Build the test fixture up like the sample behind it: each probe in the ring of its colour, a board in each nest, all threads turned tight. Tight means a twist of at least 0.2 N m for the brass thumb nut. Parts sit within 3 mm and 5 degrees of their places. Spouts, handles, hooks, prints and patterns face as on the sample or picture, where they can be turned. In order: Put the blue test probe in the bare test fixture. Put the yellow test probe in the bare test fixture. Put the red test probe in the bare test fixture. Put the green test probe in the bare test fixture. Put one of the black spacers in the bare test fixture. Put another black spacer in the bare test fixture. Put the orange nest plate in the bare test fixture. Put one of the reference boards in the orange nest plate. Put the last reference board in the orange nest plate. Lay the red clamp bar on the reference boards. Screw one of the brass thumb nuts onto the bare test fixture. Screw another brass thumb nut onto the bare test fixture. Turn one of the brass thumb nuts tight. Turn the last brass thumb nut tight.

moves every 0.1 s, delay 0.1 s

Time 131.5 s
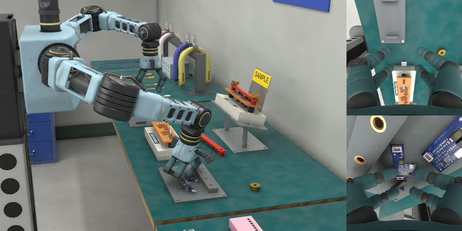C518 R506659578480597514443500418021t519483609i519520609m481515609r481485609e468578518 L480622704500600500597500523042t519529631i519471631m481471631r481529631e418560749

Rm500495500r500505500
Rm500495500r500505500
Rm500495500r500505500
Rm500495500r500505500
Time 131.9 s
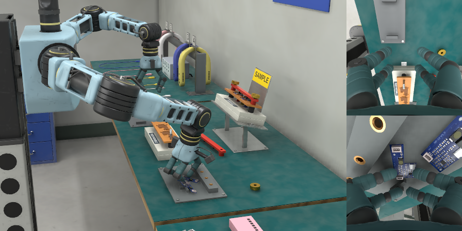C518 R506659578480597514443500418021t519482609i519520609m481509609r481491609e468578518 L480622704500600500597500523042t519529631i519471631m481471631r481529631e418560749

Rt500501499i500498499m500499499r500501499
Rt500503498i500495498m500497497r500503497
Rt500505497i500492496m500495495r500505495
Rt500506497i500491495m500494495r500506495
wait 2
R499490502500502500500
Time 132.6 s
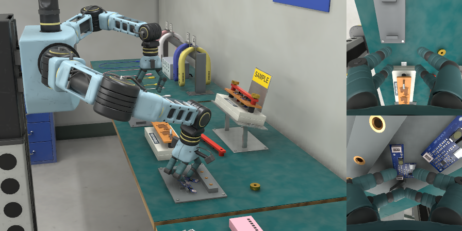C518 R506659578480597514443500418021t519482609i519520609m481506607r481494607e468578518 L480622704500600500597500523042t519529631i519471631m481471631r481529631e418560749

R498479506500505500500e500490499
R496467517500508500500t500505497i500492496m500496497r500504497e501489500
R493461529500512500500t500504498i500495498m500498499r500502499e505487503
R491460542500515500500t500503498m500499499r500501499e511490509
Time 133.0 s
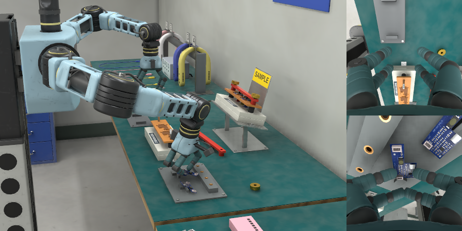C518 R505651582481597516437500423021t519482609i519520609m481506607r481494607e468575517 L480622704500600500597500523042t519529631i519471631m481471631r481529631e418560749

R490461551500517501500m500498499
R488464557500517501500t500504498i500493496m500497498r500503498
R488467560501518501500i500492496
R487470562501518500500t500505498i500491495m500496497r500505497
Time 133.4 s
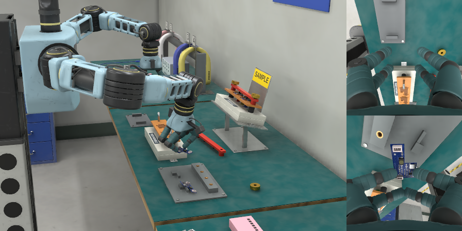C518 R502639599484597518423500436021t519483609i519520609m481506608r481494608e474572523 L480622704500600500597500523042t519529631i519471631m481471631r481529631e418560749

R487472563501518500500t500505497m500495496r500505496
R486475565501518500500t500506496i500491494r500505496
R487479566501518500500e528488546
R487488566501518500500e526488549
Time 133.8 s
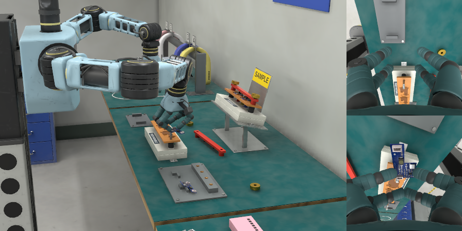C518 R499631620489597521412500452021t519483609i519520609m481506607r481494607e483569535 L480622704500600500597500523042t519529631i519471631m481471631r481529631e418560749

R487499563501518500500t500506497e523493550
R489515552501517500500
R491527538501515500500
R495531523501511500500
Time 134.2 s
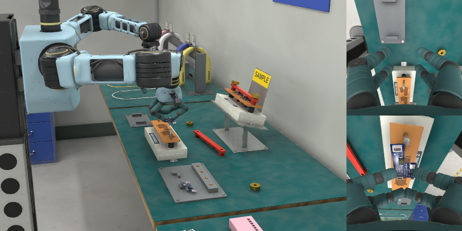C518 R495633638493597523405500470021t519483609i519520609m481506607r481494607e489568550 L480622704500600500597500523042t519529631i519471631m481471631r481529631e418560749

R497529511501508500500
R499520504
hold
R499504499t500504498i500493496m500497498r500502498
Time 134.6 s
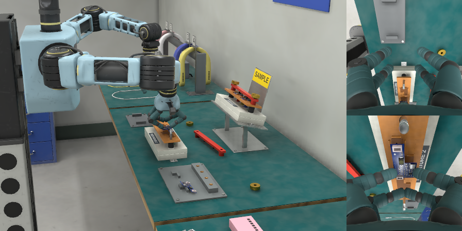C518 R495641641494597524403500476021t519483609i519520609m481506607r481494607e490572553 L480622704500600500597500523042t519529631i519471631m481471631r481529631e418560749

Rt500502499i500495497m500499500r500501500
hold
Rm500499499
hold
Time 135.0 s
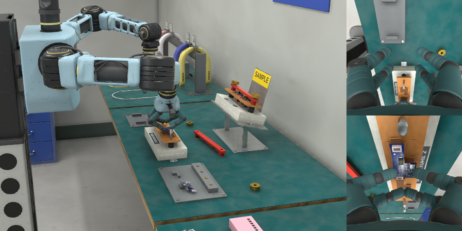C518 R495641641494597524403500476021t519482609i519520609m481506608r481493608e490572553 L480622704500600500597500523042t519529631i519471631m481471631r481529631e418560749

hold
hold
R500500498
hold
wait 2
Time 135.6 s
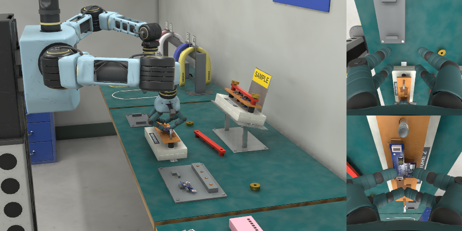C518 R495641641494597524403500476021t519482609i519520609m481507608r481494608e490572553 L480622704500600500597500523042t519529631i519471631m481471631r481529631e418560749

hold
R500500500500501500500
R500501501500502500500
R500503501
R500505500
R500505500
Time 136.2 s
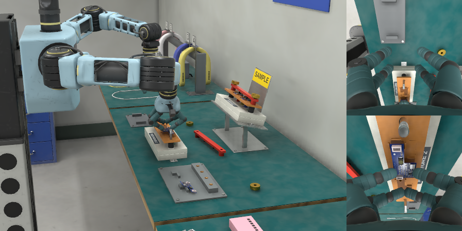C518 R495642641494597524402500478021t519482609i519520609m481507608r481494608e490572553 L480622704500600500597500523042t519529631i519471631m481471631r481529631e418560749

R499505499
R499504499
R499504499
hold
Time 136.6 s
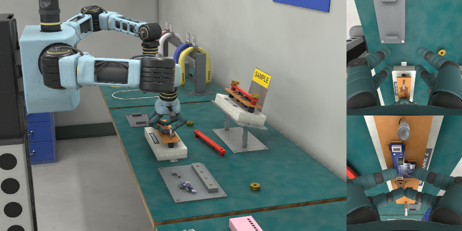C518 R495644641494597524402500478021t519482609i519520609m481507608r481494608e490573553 L480622704500600500597500523042t519529631i519471631m481471631r481529631e418560749

hold
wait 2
Rt500502499i500498499m500499499r500501499
Rt500499500i500500501m500500501r500501500
R499498500t500498500i500502500m500502500r500498500
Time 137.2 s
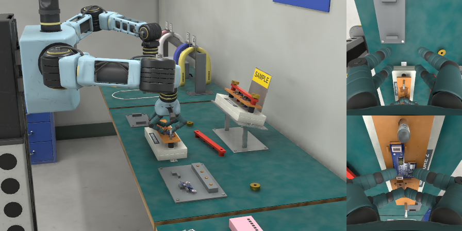C518 R495644641494597524402500478021t519482609i519520609m481507608r481494608e490573553 L480622704500600500597500523042t519529631i519471631m481471631r481529631e418560749

Rt500495500i500504500m500504500r500495500
Rt500491503i500509504m500518501r500482502
R499496499t500494501i500506502m500517502r500482502
R500487498500503500500i500503501
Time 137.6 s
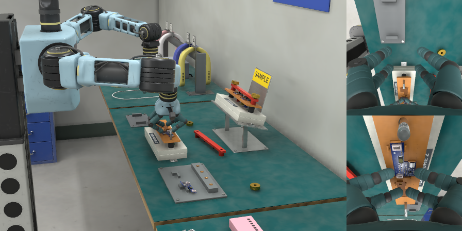C518 R495644641494597524402500478033t519476611i519525611m481516609r481484610e490573554 L480622704500600500597500523042t519529631i519471631m481471631r481529631e418560749

R500477494499506499500i500500499
R503472484498513499500
R506472471497518499500m500502500
R509478461496522500500
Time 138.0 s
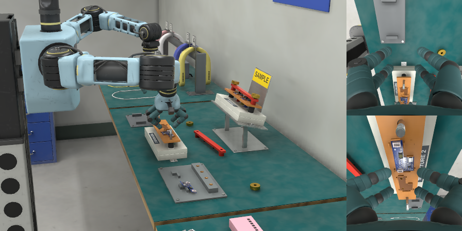C518 R496637638497597523401501487036t519474610i519526611m481525610r481474610e489569549 L480622704500600500597500523042t519529631i519471631m481471631r481529631e418560749

R511485454496524500500
R512491451496524501500e483492464
R512496449495525501500
R512499449495525501500
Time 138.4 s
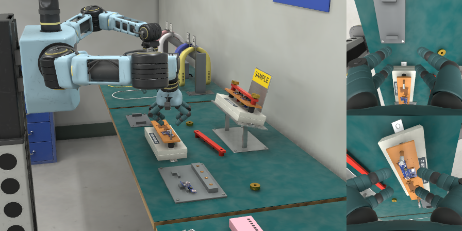C518 R500632624503598520401500512036t519474610i519526611m481526610r481474610e484566538 L480622704500600500597500523042t519529631i519471631m481471631r481529631e418560749

R512501449495525501500
R512502449496525502500
R512503449496525502500
R513503449496525502500
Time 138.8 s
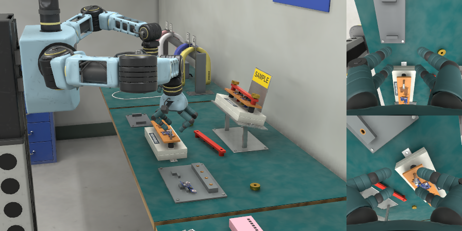C518 R504633608506599514408500539036t519474610i519526611m481526610r481474610e477567527 L480622704500600500597500523042t519529631i519471631m481471631r481529631e418560749

R513503449495524502500
R513503449496524503500
R512503449496525503500
R512505449496525503500
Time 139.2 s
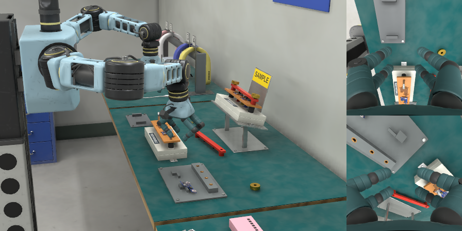C518 R509634592506599508422500562036t519474610i519526611m481526610r481474610e469569519 L480622704500600500597500523042t519529631i519471631m481471631r481529631e418560749

R512506450496525503500
R512508451497524503500e482502487
R512511451497524503500
R512516454497524503500
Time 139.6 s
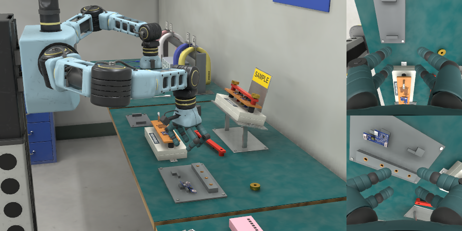C518 R513636576504600504442499581036t519474610i519526611m481526610r481474610e463570514 L480622704500600500597500523042t519529631i519471631m481471631r481529631e418560749

R510521458497523504500
R508523469498519503500
R504522480498514502500
R502516490
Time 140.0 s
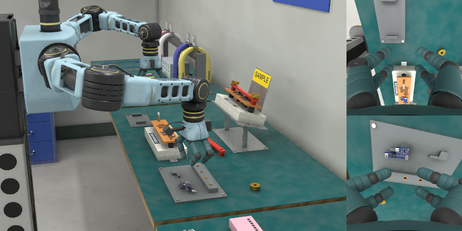C518 R517642563501600501463499593036t519474610i519526611m481526610r481474610e461572512 L480622704500600500597500523042t519529631i519471631m481471631r481529631e418560749

R500509495499504500500
hold
hold
hold
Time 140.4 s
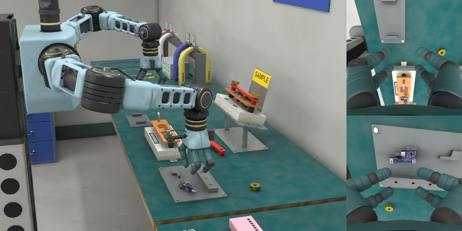C518 R517646561500600500468500595036t519474610i519526611m481526610r481474610e461572512 L480622704500600500597500523042t519529631i519471631m481471631r481529631e418560749

hold
hold
R499499501
R499499502
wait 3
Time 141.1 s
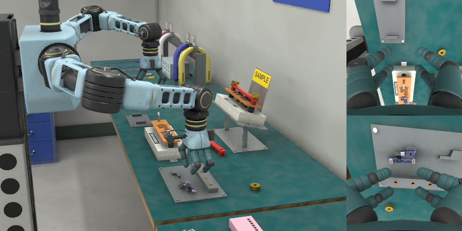C518 R517646562500600500468500595036t519474610i519526611m481526610r481474610e461572512 L480622704500600500597500523042t519529631i519471631m481471631r481529631e418560749

hold
Rt500498503i500502503m500502503r500498503
Rt500489512i500511512m500511512r500489512
Rt500476519i500525519m500525520r500475520
Rt500469517i500533517m500533518r500467518
Rt500475509i500528510m500528510r500472510
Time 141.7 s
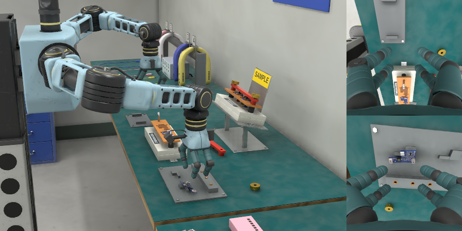C518 R517646562500600500468500595069t518456627i519542626m481542626r481458626e461572512 L480622704500600500597500523042t519529631i519471631m481471631r481529631e418560749

Ri500518502m500518502r500482502
Rt500492500
Rt500496499
hold
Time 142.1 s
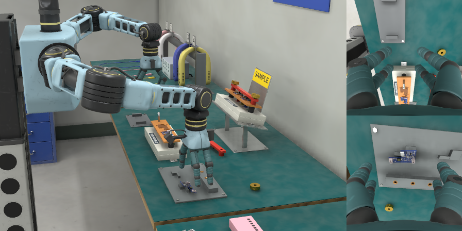C518 R517646562500600500468500595112t518435632i519565631m481565631r481435631e461572512 L480622704500600500597500523042t519529631i519471631m481471631r481529631e418560749

R499499499t500511499i500488500m500488500r500512500
R500499498t500512500
R500501497t500511500i500488500m500489500r500511500
R500505497500501500500t500512500i500489500m500489500r500510500
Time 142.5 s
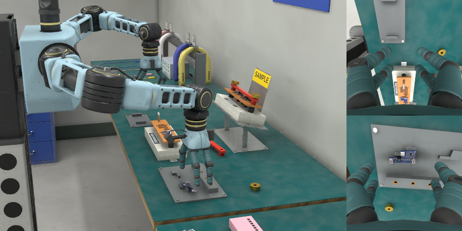C518 R517646561500600500468500595094t518445631i519555631m481556631r481444632e461572512 L480622704500600500597500523042t519529631i519471631m481471631r481529631e418560749

R500507498t500507500i500494500m500493500
R500507499t500503500i500494500m500494500r500506500
R500505500t500503500
R499503500t500503500i500496500m500496500r500504500
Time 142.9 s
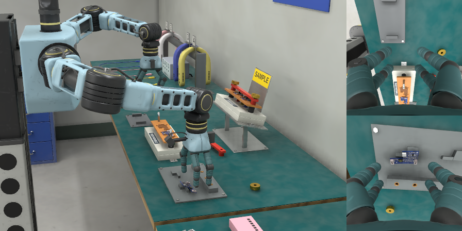C518 R517648561500600500468500595078t518453631i519547631m481547631r481452632e461573512 L480622704500600500597500523042t519529631i519471631m481471631r481529631e418560749

Rt500502500r500502500
Rt500506500i500490500m500490500r500510500
Rt500502500i500497500m500497500r500502500
Rt500507500i500490500m500491500r500509500
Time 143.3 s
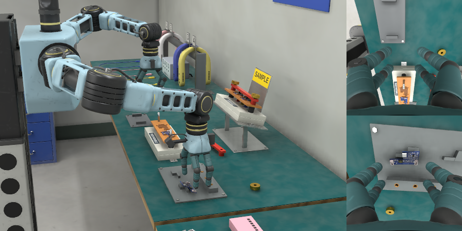C518 R517649561500600500468500595067t518458631i519541631m481541631r481458632e461573512 L480622704500600500597500523042t519529631i519471631m481471631r481529631e418560749

Rt500498500i500504500m500503500r500497500
R497499499499500503500
R494498498498500509500
R491498497496500514500
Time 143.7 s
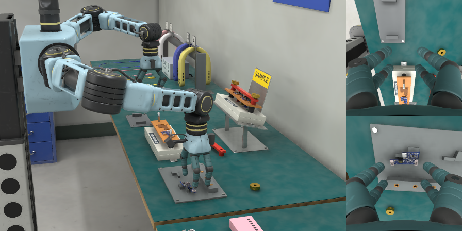C518 R517648560498600499469500595069t518457631i519542631m481542632r481457632e462573513 L480622704500600500597500523042t519529631i519471631m481471631r481529631e418560749

R490498497495499518500
R489497497494499519500
R489497497494499520500
R488497497495500518500e519497516 Le501501500
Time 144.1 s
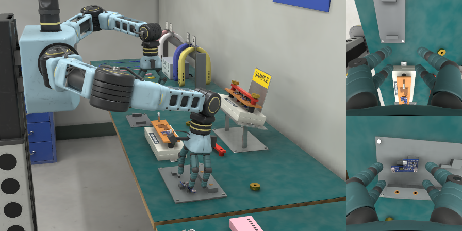C518 R514648559480598494468499595071t518456631i519544631m481543631r481456632e468572517 L480622704500600500597500523042t519529631i519471631m481471631r481529631e418560749

R488497496496500515500
R489497496497500510500
R493498498498500506500
R496498499
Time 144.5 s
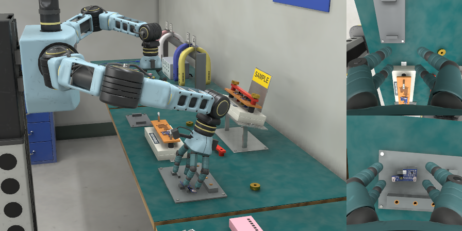C518 R510647558465593490468498595071t518456631i519544631m481543631r481456632e471572520 L480622704500600500597500523042t519529631i519471631m481471631r481529631e418560749

hold
hold
hold
R499506500
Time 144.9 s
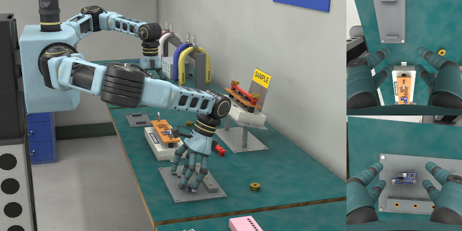C518 R510647558463592489468498595071t518456631i519544631m481543631r481456632e471572520 L480622704500600500597500523042t519529631i519471631m481471631r481529631e418560749

R498513499
R498516499
R498515500
R499511500
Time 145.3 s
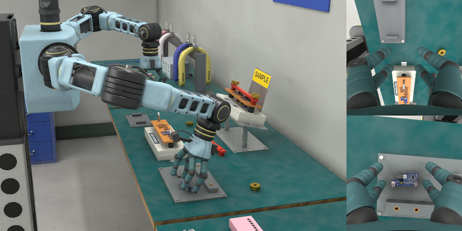C518 R509651558463592489468498595071t518456631i519544631m481543631r481456632e472573521 L480622704500600500597500523042t519529631i519471631m481471631r481529631e418560749

R499508500
hold
hold
hold
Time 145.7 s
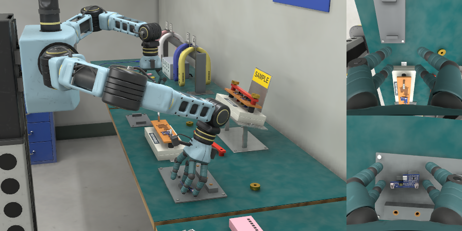C518 R509653558463592489468499595071t518456631i519544631m481543631r481456631e472574521 L480622704500600500597500523042t519529631i519471631m481471631r481529631e418560749

hold
Rt500511500i500489500m500489500r500511500
hold
Rt500510500i500489500m500490500r500511500
Ri500495500m500495500r500510500
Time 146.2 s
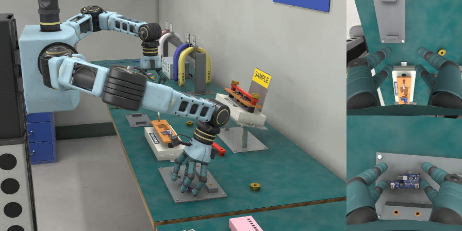C518 R510653558464592488468499595052t518467631i519534631m481535632r481460631e472573521 L480622704500600500597500523042t519529631i519471631m481471631r481529631e418560749

Ri500497500m500496500r500505500
Rr500505500
Rm500499500r500505500
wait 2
R497497500502501496500
R496494500503502491500
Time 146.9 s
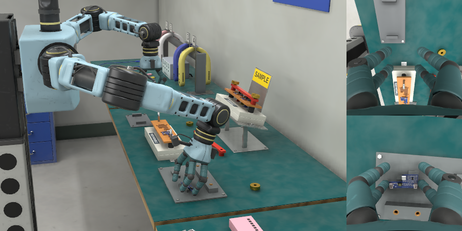C518 R510653558464592489468499595047t518468631i519532631m481534632r481463631e472573521 L480622704500600500597500523042t519529631i519471631m481471631r481529631e418560749

R492493500504503485500t500501500i500498500r500501500
R489494500505504481500t500505499i500493499m500493499r500505499
R487498501505505479500t500508499i500489498m500488498r500510499
R487502502505505479500t500499500i500501500m500497500r500505500
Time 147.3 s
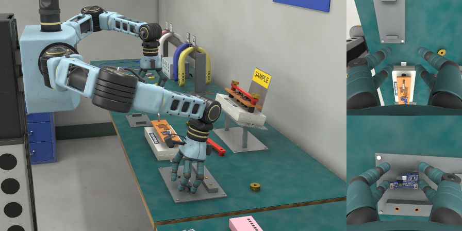C518 R508652558479598494471500596041t518471631i519528631m481533632r481465631e462573513 L480622704500600500597500523042t519529631i519471631m481471631r481529631e418560749

R489506502505504482500m500497499r500506499
R492508502504503486500r500506499
R495506501m500496499r500507500
Ri500502500m500495499r500507500
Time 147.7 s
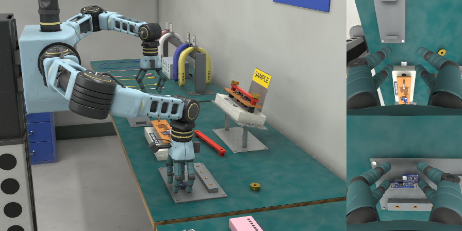C518 R505653558498600499476501597044t518469631i519530631m481534631r481466631e454574508 L480622704500600500597500523042t519529631i519471631m481471631r481529631e418560749

Rm500494500r500508500
hold
Rm500492499r500508499
Rm500491499r500508499
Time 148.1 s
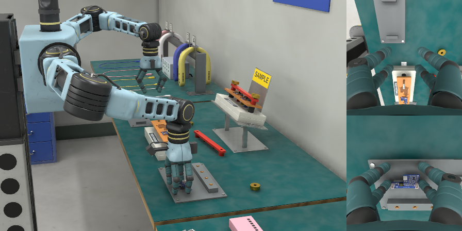C518 R505654558500600499476501597046t518469631i519531631m481535631r481467631e453574508 L480622704500600500597500523042t519529631i519471631m481471631r481529631e418560749

Rm500490499
Rr500509499
Rm500489499
hold
Rm500488498r500510499
Rm500487498
hold
Rm500487498r500511498
Rm500486498
Rr500512498
Rm500485498
Rr500513498
Rm500484497
hold
Rm500484497r500514498
Rm500483497
Rr500515498
hold
Rm500482497r500516497
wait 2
Rm500482496r500517497
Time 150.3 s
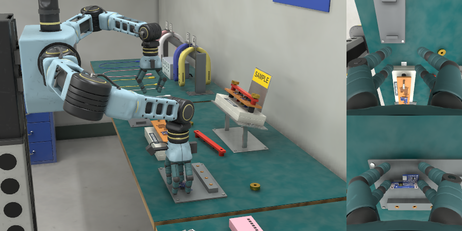C518 R505654558500600500476501597046t518469631i519531631m481533631r481466631e453574508 L480622704500600500597500523042t519529631i519471631m481471631r481529631e418560749

Rt500491500i500509500m500490498r500509498
R499500500t500487500i500513500m500496499r500503499
R499499500m500499500r500501500
Rm500501500r500499500
R499498500m500502500r500498500
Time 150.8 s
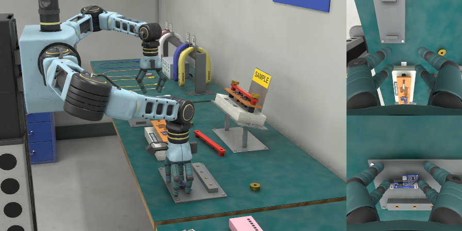C518 R505654558500600500476500597070t518457631i519543631m481534631r481465631e453574508 L480622704500600500597500523042t519529631i519471631m481471631r481529631e418560749

Rm500503500r500497500
Rm500505500r500496500
Rm500507500r500494500
Rm500507500r500494500
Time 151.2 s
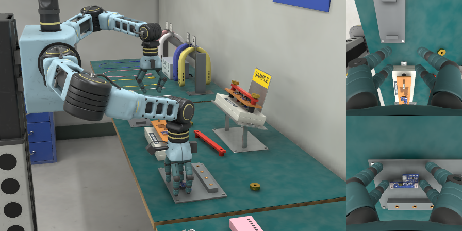C518 R505653558500600500476500597071t518456631i519544631m481539631r481461631e453574508 L480622704500600500597500523042t519529631i519471631m481471631r481529631e418560749

hold
Rm500503500
R499497500500498499500t500501500i500498500m500498500r500502500
R499491500500492499500t500508499i500487499m500486499r500514499
R499485500501482499500t500502500i500497500m500497500r500503500
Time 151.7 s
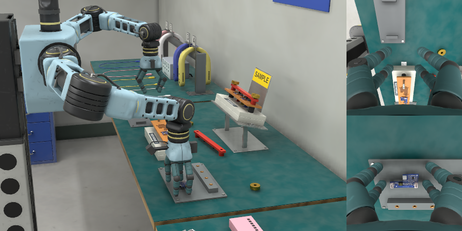C518 R505653558500600500475500597070t518457631i519543631m481542631r481458631e452574507 L480622704500600500597500523042t519529631i519471631m481471631r481529631e418560749

R499484501501468498500i500501500m500502500r500498500
R499485503501456497500
R499489505502448497500
R500491507502445497500i500501500
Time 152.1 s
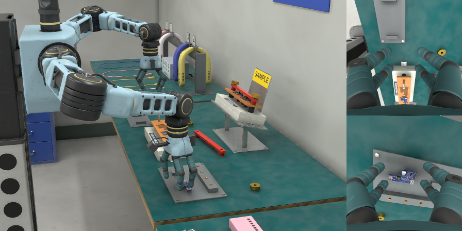C518 R505648559502600501443500582066t518459631i519541631m481540631r481460631e450574506 L480622704500600500597500523042t519529631i519471631m481471631r481529631e418560749

R501493509503443498500
R502494510503443498500
R502496510503443499500
R501497511503445499500
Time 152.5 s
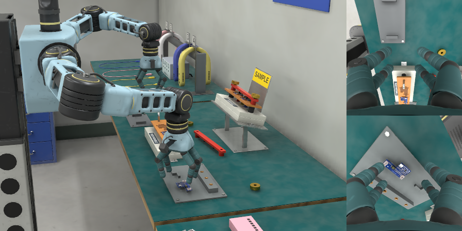C518 R505646562502600506406500533066t518459631i519541631m481541631r481459631e451574507 L480622704500600500597500523042t519529631i519471631m481471631r481529631e418560749

R502498512503452499500
R502499512503462500500
R501500508502476500500
R500500504
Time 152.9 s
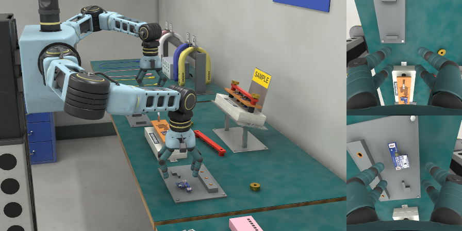C518 R506646565498600509402500483066t518459631i519541631m481541631r481459631e454574508 L480622704500600500597500523042t519529631i519471631m481471631r481529631e418560749

hold
hold
hold
hold
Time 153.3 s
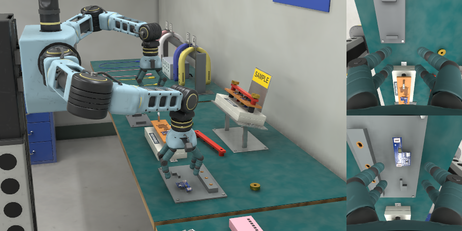C518 R506646566498599510403500476066t518459631i519541631m481541631r481459631e454574508 L480622704500600500597500523042t519529631i519471631m481471631r481529631e418560749

Ri500501500
Rt500495501i500505501m500505501r500495501
Rt500486501i500514501m500514501r500486501
Rt500482500i500520500m500521500r500480500
Rt500482499i500520499m500520499r500480499
Rt500488499
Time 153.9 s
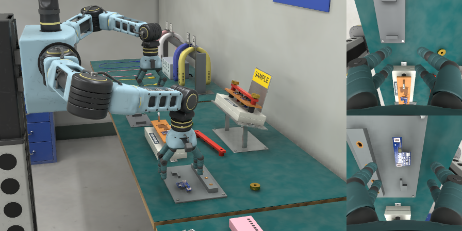C518 R506646566498599510403500476103t518440632i519559632m481560632r481441632e454574508 L480622704500600500597500523042t519529631i519471631m481471631r481529631e418560749

hold
hold
hold
R499500500t500508500i500492500m500491500r500509500
R499501500t500512500i500488500m500488500r500512500
